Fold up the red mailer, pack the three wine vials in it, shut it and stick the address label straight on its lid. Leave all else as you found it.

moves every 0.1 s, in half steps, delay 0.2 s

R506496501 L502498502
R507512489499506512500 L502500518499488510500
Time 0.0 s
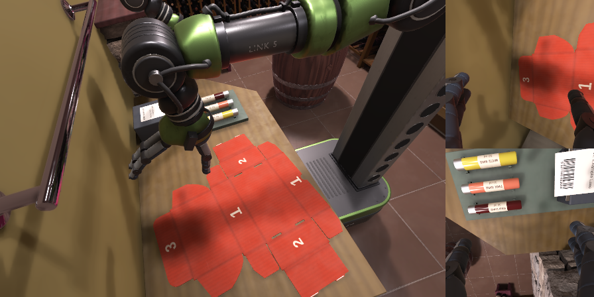C552 R452598420500600500404500473126t500425646i512574647m488574647e514512437 L462590308454588487585548524126t500575645i512426647m488426647e557527334

R507534469499518528500 L500504542499470526500
R515552454496528543500 L501508566502454540500
R525552447495536549500 L500506578507444548500
R539540446491540551500 L500506584513440549500
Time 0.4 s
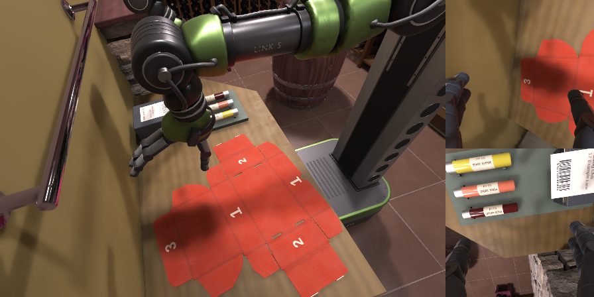C552 R452601417492600500403492478126t500425646i512574647m488574647e518516437 L462590311449584483579554530126t500575645i512426647m488426647e560530336

R551528449485542550500 L498506585519438548500
R564510453481544548500 L496508583525438546500
R578494460476546545500 L494508579530438543500
R591474467472548539500 L494508579536440541500
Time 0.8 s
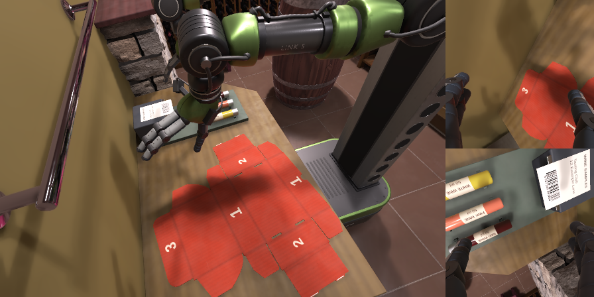C552 R457608409466594500406466500126t500425646i512574647m488574647e537534439 L461591324437571469549568555126t500575645i512426647m488426647e572539344

R604458473467548535500 L496508577542440538500
R611442483463546530500 L498508577548442535500
R617430488462542526500 L497506575552444533500
R616422494462540520500 L495506573553448531500
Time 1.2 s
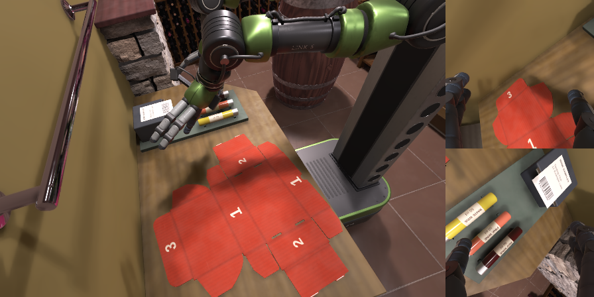C552 R470604403446584499419449529126t500425646i512574647m488574647e561547445 L460593336434564460512561578126t500575645i512426647m488426647e580544349

R613418501461536516500 L495506571557450528500
R603418504463532512500 L495506569559452526500
R593422507467526509500 L495504567563454524500
R571438505475518507500 L495504555552464519500
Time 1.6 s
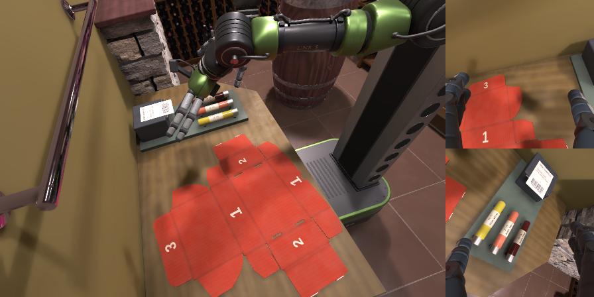C552 R488592402436577496434449556126t500425646i512574647m488574647e584552455 L459594347436565460478535591126t500575645i512426647m488426647e585546352

R543462504 L499502534533478511500
hold
R508494499498502500500
R504498500 L500500502502498502500
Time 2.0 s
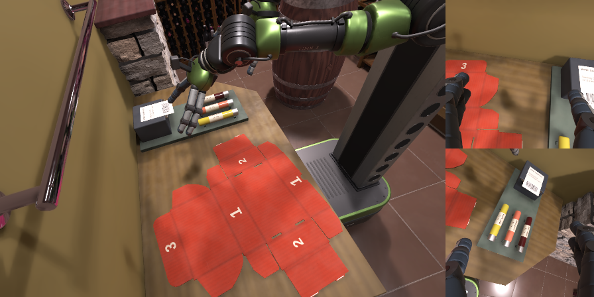C552 R498583403433574492442455568126t500425646i512574647m488574647e597551463 L458595355437569465459508591126t500575645i512426647m488426647e587546353

hold
hold
hold
hold
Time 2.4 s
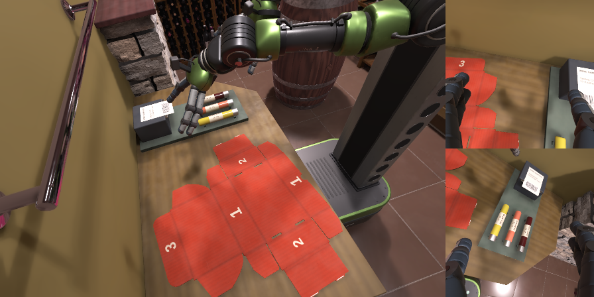C552 R498583403433574492443455569126t500425646i512574647m488574647e598551464 L458595355437570466458506590126t500575645i512426647m488426647e587546353

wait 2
L502496500
L504496500
R504498500
hold
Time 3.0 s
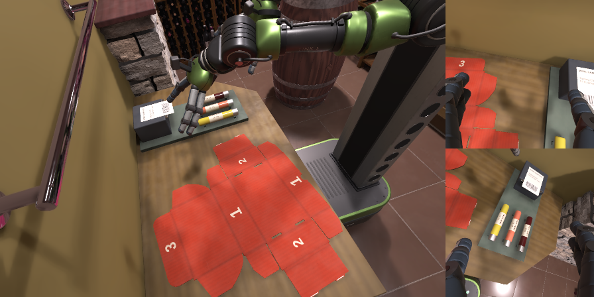C552 R499583403433574492442455568126t500425646i512574647m488574647e598551464 L458595356437569466458506590126t500575645i512426647m488426647e587546353

hold
hold
hold
B499503500
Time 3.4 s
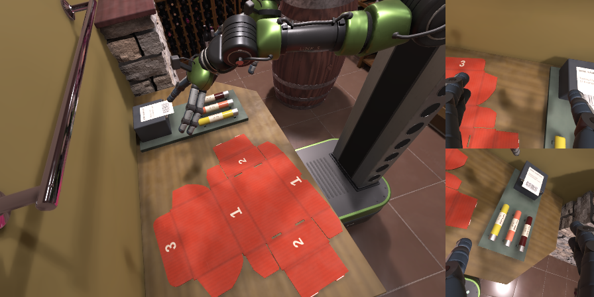C552 R499583403433574492442455568126t500425646i512574647m488574647e598551464 L458594355437569466458506590126t500575645i512426647m488426647e587547353

B495512500
B489525501
B484537501
B481546502
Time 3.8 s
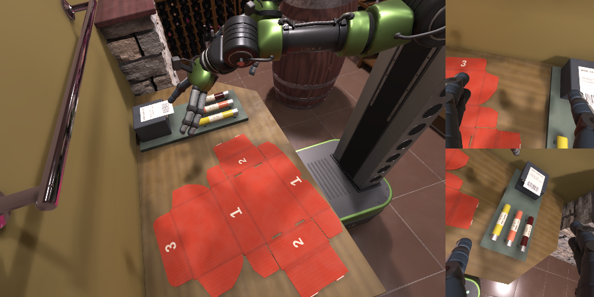C552 R500583401434574492442456569126t500425646i512574647m488574647e599551462 L459595354437569465458507590126t500575645i512426647m488426647e588547352

B478553502
B476557502
B476558502
B477555502
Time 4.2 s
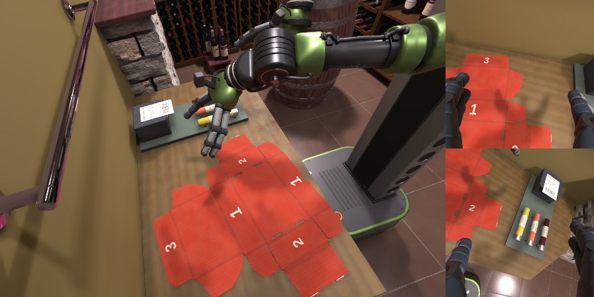C552 R515582381433574492442455568126t500425646i512574647m488574647e612551446 L475594334437569465457506590126t500575645i512426647m488426647e602547335

B479550501
R498500504 B482543501
B486534501
B490523501
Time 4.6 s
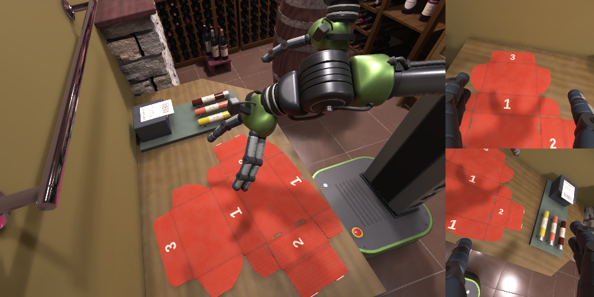C552 R531583361433574492442455568126t500425646i512574647m488574647e628551425 L491594313437569465457506590126t500575645i512426647m488426647e618546315

B495511501
hold
hold
hold
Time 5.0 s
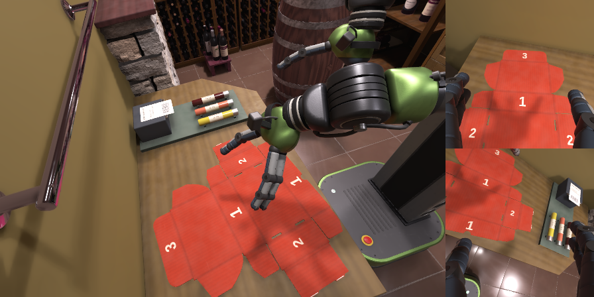C552 R537582353433574492442455568126t500425646i512574647m488574647e635551416 L497594305437569465457506590126t500575645i512426647m488426647e625546306

hold
hold
hold
hold
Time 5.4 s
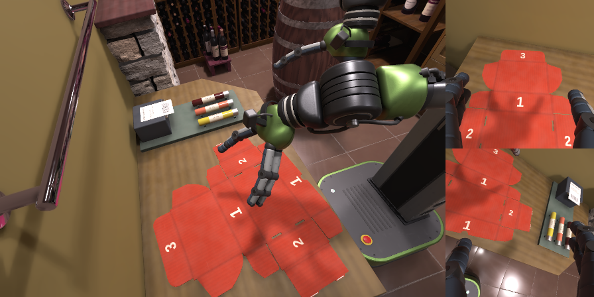C552 R536583355433574491442456568126t500425646i512574647m488574647e635551416 L496595307437569465457507590126t500575645i512426647m488426647e625546306

hold
hold
hold
R502504502 L502504502
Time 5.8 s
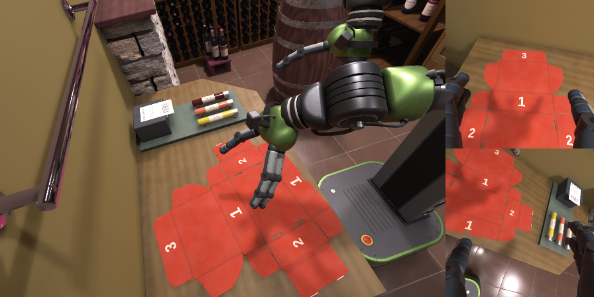C552 R537583354433574491442455568126t500425646i512574647m488574647e635551416 L497594306437569465457506590126t500575645i512426647m488426647e626547306

R504516500e500518500 L504516500e500518500
R504534500e498536500 L504534500e498536500
R504552500e498552500 L504552500e498550500
R502566500e500556500 L502566500e496556500
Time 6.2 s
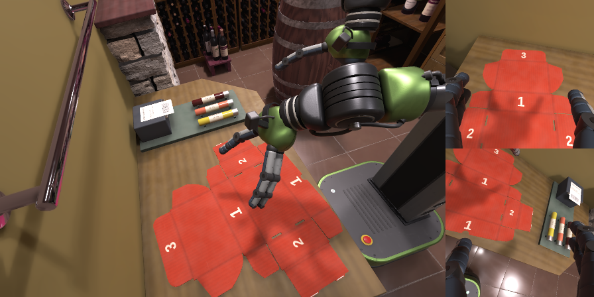C552 R536584354433574491442455568126t500425646i512574647m488574647e635552416 L497596306437569465457506590126t500575645i512426647m488426647e625547306

R502566500e500558500 L500566500e496556500
R502562500e500558500 L502560500e498556500
R502558500e500558500 L502556500e498556500
R502556500e498558498 L504554500e498556500
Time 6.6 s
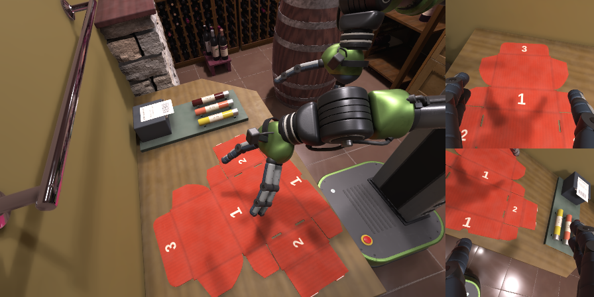C552 R536594354433574491442455568126t500425646i512574647m488574647e635560417 L497606306437569465457506590126t500575645i512426647m488426647e625555306

R502556500e498558498 L502556500e498556500
R502554500e498558498 L502554500e498556500
R502554500e498558498 L502554500e498556500
R502550500e498558498 L502550500e498556500
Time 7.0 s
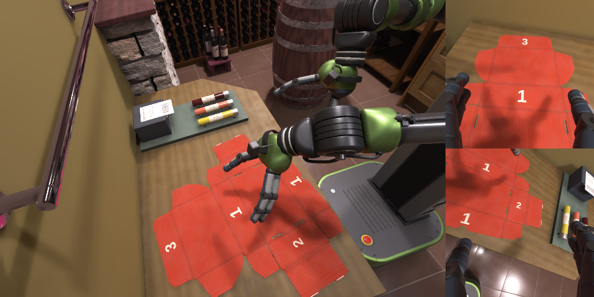C552 R536603354433574491442455568126t500425646i512574647m488574647e635569417 L497615306437569465457506590126t500575645i512426647m488426647e625564306

R502542500e496558498 L502542502e500556500
R502526500e496542498 L502526502e500540500
hold
hold
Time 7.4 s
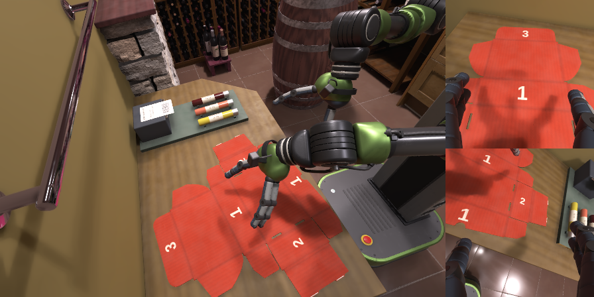C552 R536611354433574491442455568126t500425646i512574647m488574647e635578417 L497623306437569465457506590126t500575645i512426647m488426647e625573306

hold
L502500500
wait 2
L478528480502500498500
L456558462504500496500
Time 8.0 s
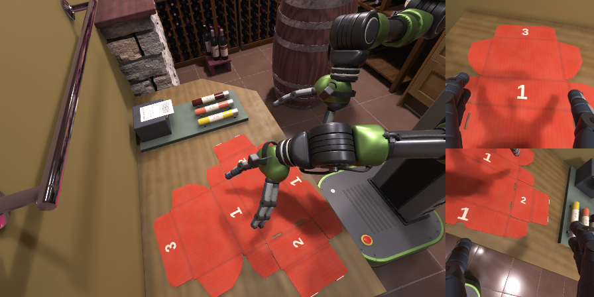C552 R536612354433574491442455568126t500425646i512574647m488574647e635581416 L497624306437569465457506590126t500575645i512426647m488426647e625576306

L451580457503500494500
L462582466
L482566480
L495546490
